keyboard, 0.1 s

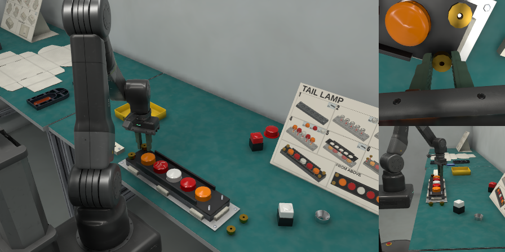R -178 842 1137, 0 100 0, -94 0 33, 25. Base. Camera 902, -1 55 83, 100 2 0

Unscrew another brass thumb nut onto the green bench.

> r1 x25
